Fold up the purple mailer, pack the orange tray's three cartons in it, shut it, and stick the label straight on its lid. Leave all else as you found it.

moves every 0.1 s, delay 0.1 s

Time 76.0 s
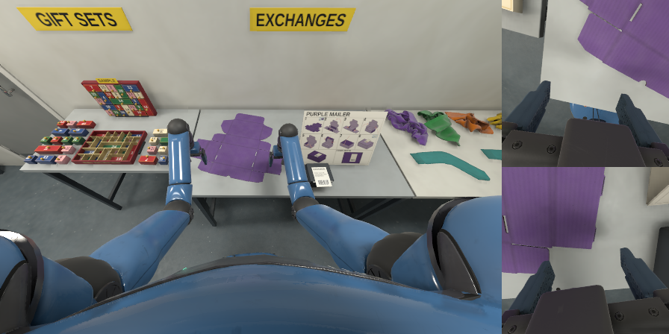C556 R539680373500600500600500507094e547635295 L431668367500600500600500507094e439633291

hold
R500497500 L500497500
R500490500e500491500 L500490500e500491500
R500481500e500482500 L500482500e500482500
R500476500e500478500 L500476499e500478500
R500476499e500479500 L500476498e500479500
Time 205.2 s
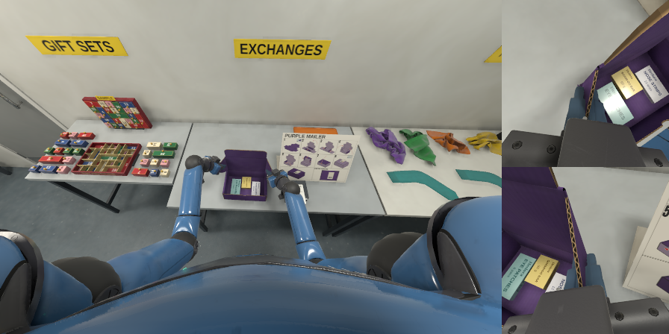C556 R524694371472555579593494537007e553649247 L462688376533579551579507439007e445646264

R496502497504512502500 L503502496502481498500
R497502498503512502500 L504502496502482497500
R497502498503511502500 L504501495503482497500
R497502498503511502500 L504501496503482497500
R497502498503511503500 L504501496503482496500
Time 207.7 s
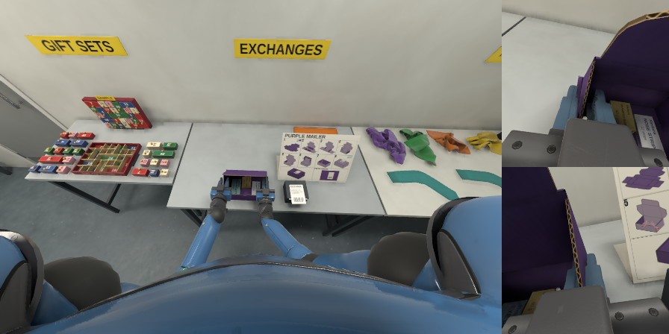C556 R520700365505503600600500495006e549649252 L464691353504535594600501496024e440647223

L471468479496495518500
L466463492494495524519
L474457504493497525500
L485453512492500524533
L497452518491504523500
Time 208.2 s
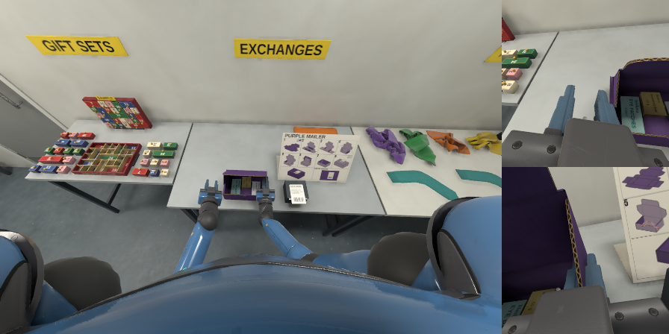C556 R520700365505503600600500495006e550649253 L451671347483541590592538500045e439646219

L507456521489508521520
L520467523487513520500
L532479524485517520515
L537487523484519519500
L538492520484520517508
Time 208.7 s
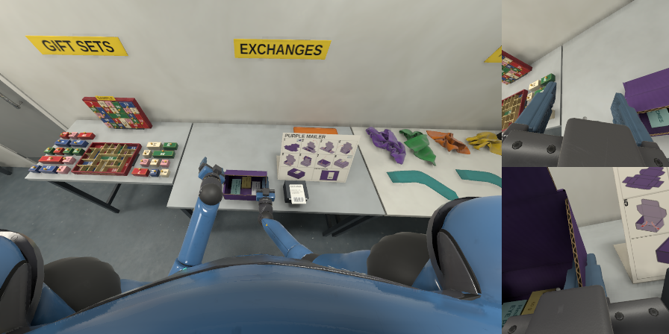C556 R520700365505503600600500495006e550649252 L460653358484554583567567468085e446649242

L538497516484522515500
L536500511484523514500
L534504504485523514500
L533508499485523514500
L532511496484523513500
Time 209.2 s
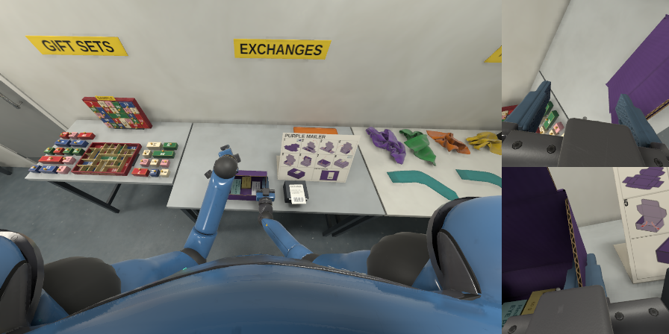C556 R520700365505503600600500495006e550649252 L480653364498574567524565428093e455646261

L529510496485522511500
L518505498491514506500
L505501499
hold
L499500500
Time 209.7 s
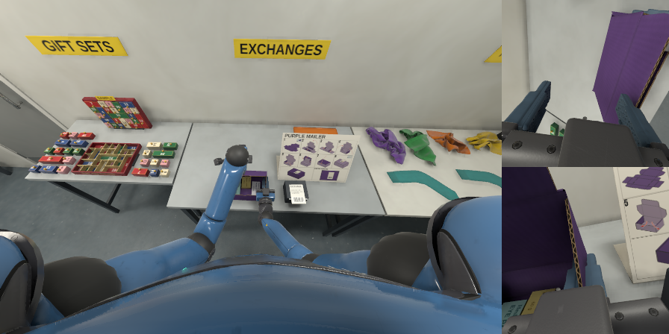C556 R520700365504503600600500496007e549649252 L490656363502585553496553415093e458644268

hold
R500500500
L500500501
L500500501
hold
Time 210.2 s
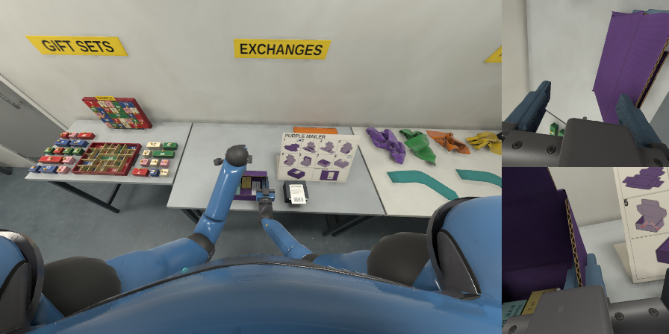C556 R520700365505503600600500495006e550649252 L490656363503585553496553415093e458644268

hold
L500513490495500501500
L501527481489501501500
L501534482486501500500
L500537489485500500484
L500539498486500501500
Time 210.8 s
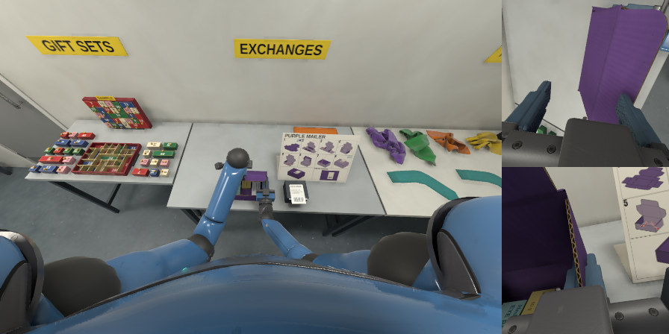C556 R520700365505502600600500495006e549649253 L490667357502592539495539408093e458644268

L500538505488500501465
L500532508491500500500
L501525509494500500466
L501519508496499500500
L501514507
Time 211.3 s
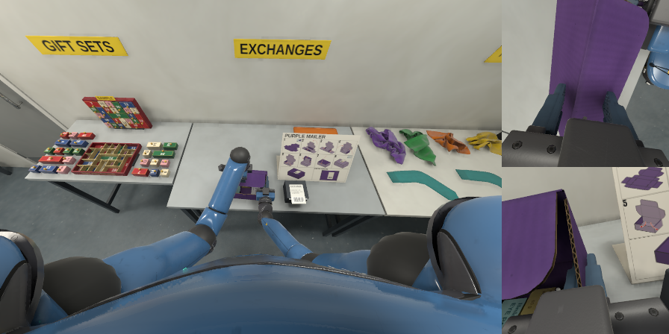C556 R521700365506504600600499494007e549649253 L491683359501598520494520402044e460641275

L500513505502500500500
R499499499500498501515 L500511505505500500500
L500508504504500499500
hold
hold
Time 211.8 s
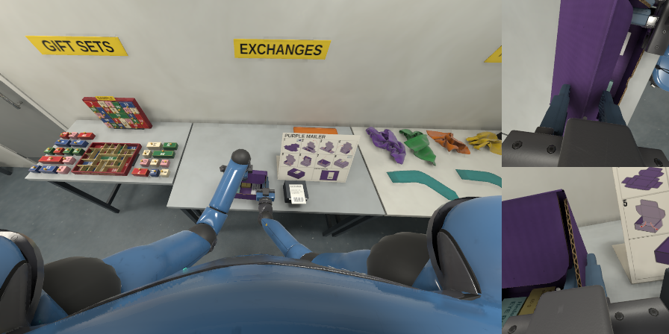C556 R520700365505503600600499495010e549649253 L491687361501597524495524403042e459641274

hold
R500501500
R500501498
R499500483
R499499467
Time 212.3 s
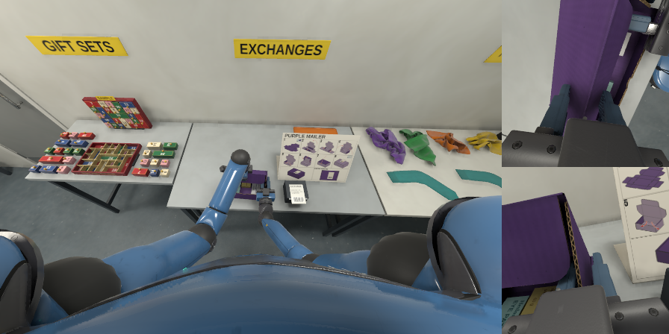C556 R520700364504503600600500496022e551649250 L491687361502597524495524403042e459641274

R500498460500501501500
R504498462499503501500
R524497477492510501500
R543495493484516502500 L499503500502500501500
R544494503480514503500 L499508496507500500500
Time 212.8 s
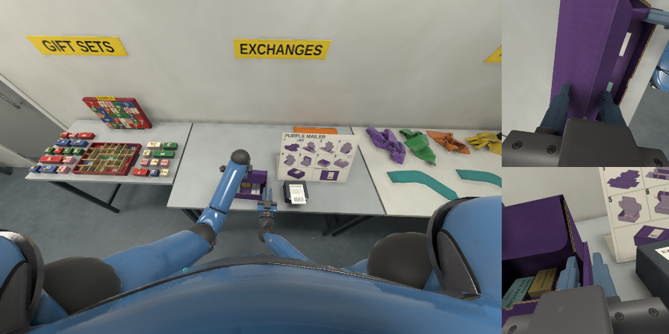C556 R527699347515512598599501485022e562648236 L491687361502597524495524403042e459642274

R536493507480509504500 L499513492513499499500
R529491507482506504500 L499515490516499499500
R524491506484503502500 L499515491517500499500
R521495502484498497500 L499516492517500499500
R518498497485494491503 L499516493517500499500
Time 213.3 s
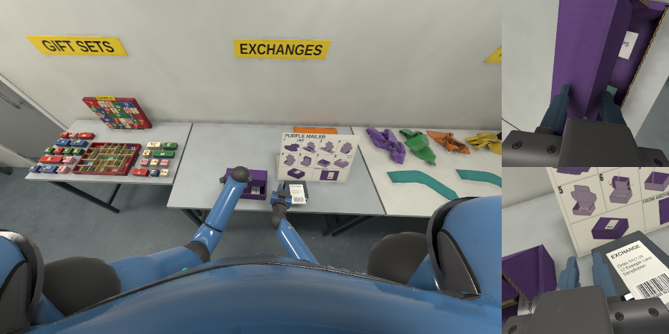C556 R545695350525545586596498473022e560647228 L490694357503588548495548413043e453647256

R515500491488489484500 L500516494517500499500
R513503487490485479504 L500515494514500499508
R511505485490483477500 L500510493503500500500
R509505484491482477506 L499504493490500501519
R509505484492482477500 L500501494484500501500
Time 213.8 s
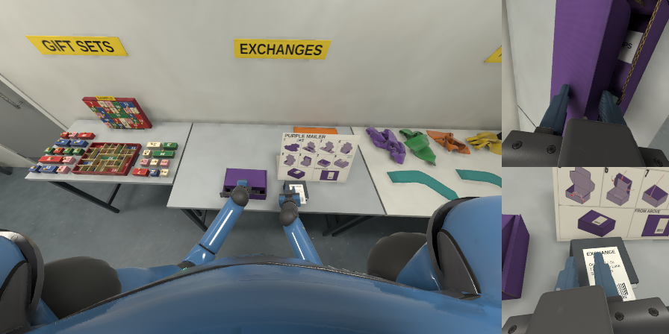C556 R552696343522555580592461501028e560645220 L490701353503578563495563422043e449649248

R510505484492482476500 L500501493483500500533
R510505485492482476500 L500500492484500500500
R509505484492482477503 L500499491486500501525
R509504483491482477500 L499499491488500501500
R509504484491482477500 L499501490490500501500
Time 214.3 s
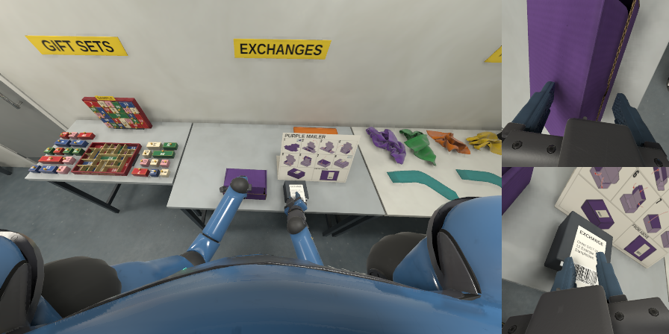C556 R557698334520559579561430537031e558642211 L490701349502593538495538408094e453647256

R510505484492482477500 L500507491494500500500
R510505484492482477503 L500515493
R510505483492482476500 L499521494
R509504485492484478500 L499521495
R505502491495490487500 L499517497
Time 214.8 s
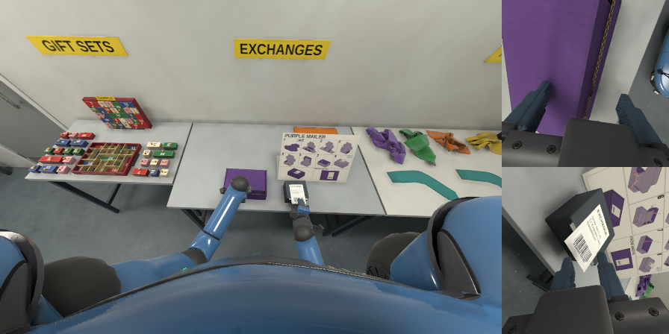C556 R563701325520562576510422562034e554639205 L490707345502595531495531405094e453647256

R502500498 L500514498500500500491
R501500500500499499500 L500508499
R500500500
hold
hold
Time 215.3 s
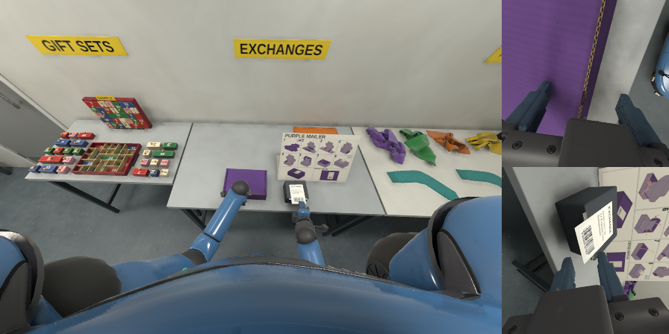C556 R564701324520563575500423564034e554638204 L490712344502595532495532405085e453647255

R500500500
L499498501499500500482
L498487504498500498500
L497476507497501495479
L496477512496502492500
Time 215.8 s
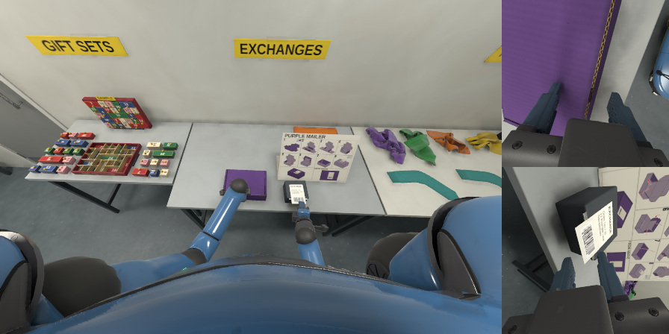C556 R564701324520563575500423564034e553638204 L489706346506595529495529405054e452647256

L494487514495502490480
L494492515494502489500
L494491515494502489480
L494491515495502489500
L493491514495502489480
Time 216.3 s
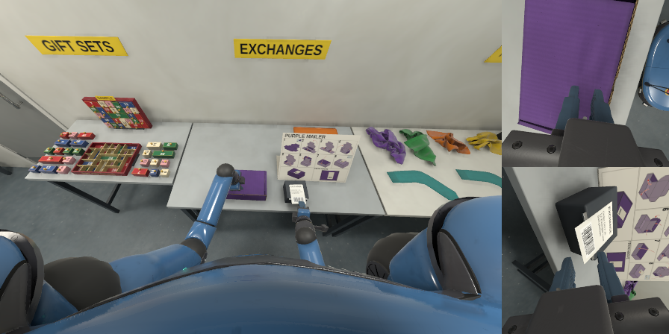C556 R564701324520563575500423564034e554638204 L486700354526595518496520402017e451645265

L493490515495503489500
L494491515495503489500
L494491515495502489500
L494491513495502490500
L496494508497501494500
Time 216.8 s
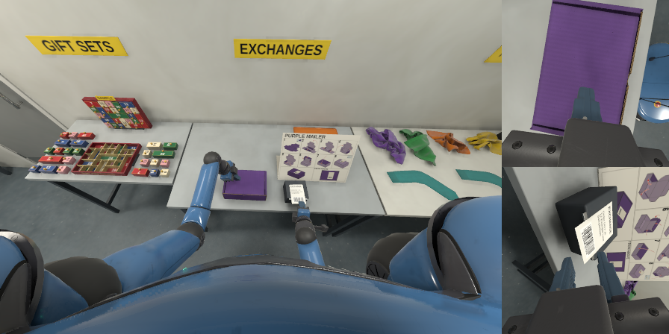C556 R564701324520563575500423564034e554638204 L482695362546588508495511401000e448641278

hold
hold
hold
hold
hold
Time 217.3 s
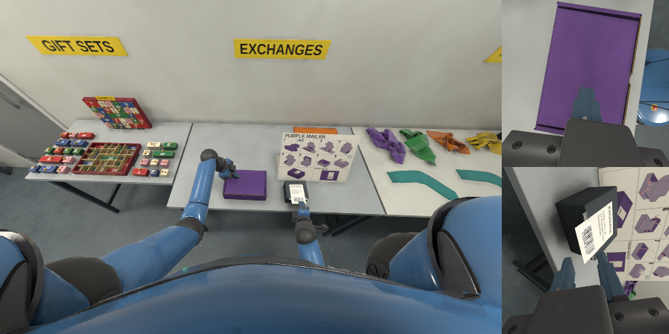C556 R564701324520563575500423564034e553638204 L482695363547588507495511401000e448640279

hold
L500500499
hold
hold
L500499500
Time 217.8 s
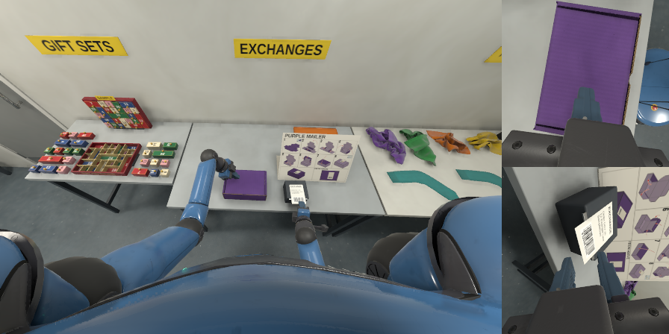C556 R564701324520563575500423564034e554638204 L482695362547588507495511401000e448641278

R500502502
R501513511
R501523520
R501517524
R500507521
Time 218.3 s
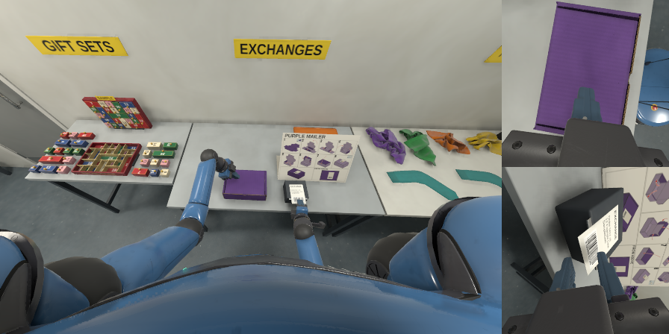C556 R564708331520563575500423564034e553642212 L482695362547588507495511401000e448640278

R500501511
R500498502500500500488
R500492498
R499487497
R499490499
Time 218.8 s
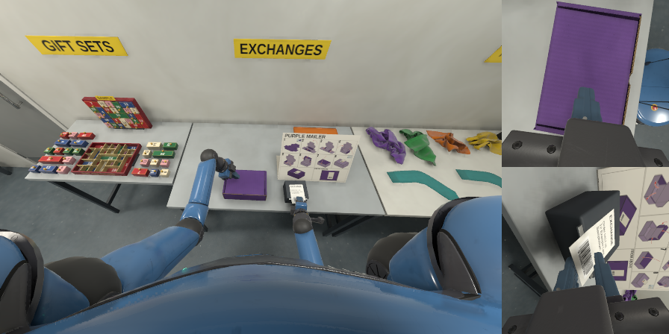C556 R564706334520563575500423564022e553643214 L482695362547588507495511401000e448640279

R500497500
hold
R500500500500500500478
hold
hold
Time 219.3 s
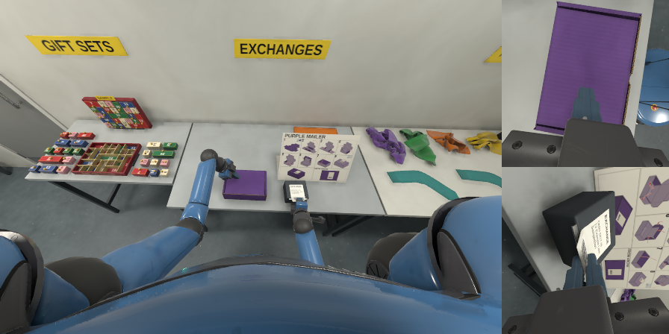C556 R564704334520562575500423564000e553643213 L482695362547588507495511401000e448640278

hold
hold
hold
R500479496509500500500
R498458495518500500500
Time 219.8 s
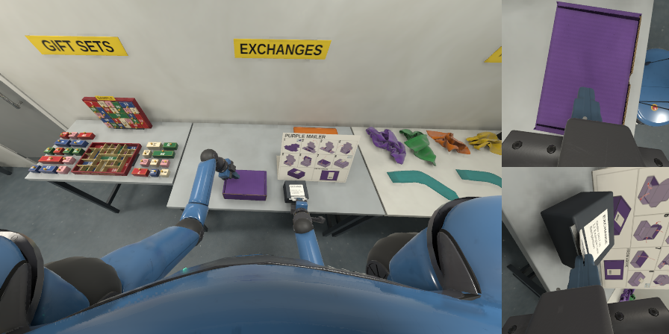C557 R564701333521558579500419559000e553642211 L482695362547588507495511401000e448640278

R491461497516500500500
R482475502511501500500
R470487510508501500500
R461495516506501500500
R455499518504501500500
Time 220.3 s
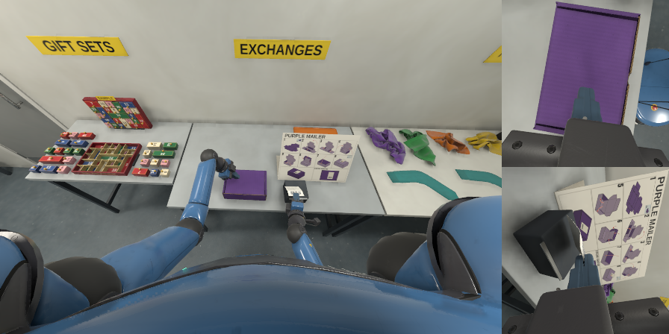C556 R551689336522541589500409542000e565641213 L482695362547588507495511401000e448641279

R453501518503501500500
R452501517503501500500
R451500516503501500500
R452501516502501500500
R453502516502500500500
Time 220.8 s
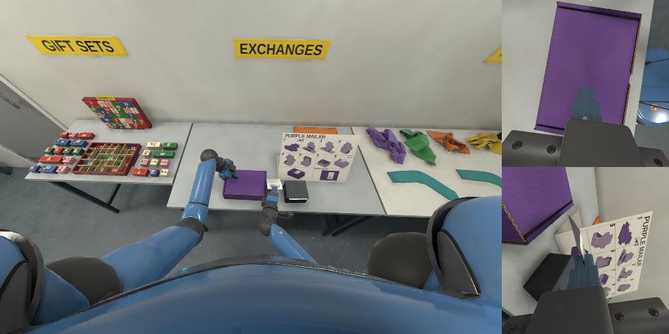C556 R525690346524535590501407536000e563648236 L482695362547588507495511401000e448641279

R453501517502500500500
R453501517502501501500
R452501517503501501500
R456501516503501500500
R473500509
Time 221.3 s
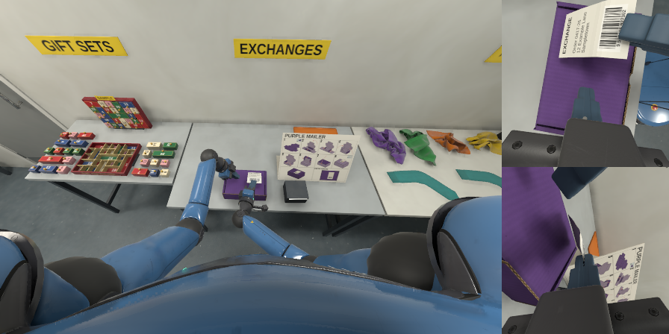C556 R499690355526530592502405531000e544648254 L482695362547588507495511401000e448640278

R491500502
hold
hold
hold
hold
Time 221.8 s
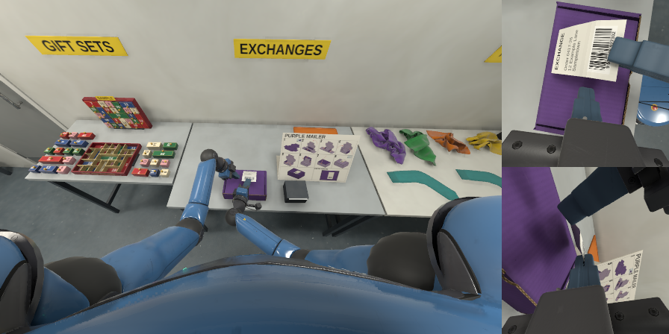C556 R497690356526530592502405531000e542648255 L482695362547588507495511401000e448641279

R499508498 L503501501
R500516496499500500500 L508501502
R500517493495499500500 L511500502
R500516492490499500500 L511500502
R501515493487500501500 L510500502
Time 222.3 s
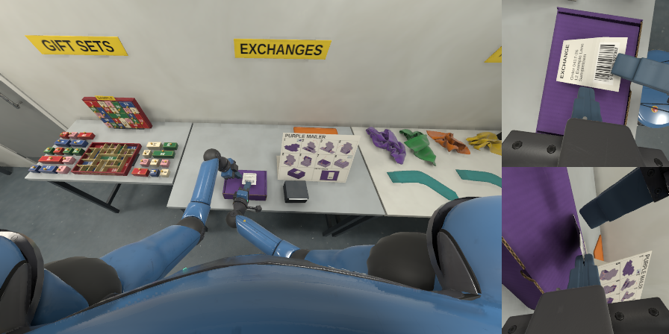C556 R497698353525537589501408538000e542648255 L486695363547588507495511401000e450640280

R500512496486501501500 L510501502
R499513498485500501500 L510501503
R499513500486499501500 L510503503
R500508500492500500500 L513515501
R500502500497500500500 L516528499
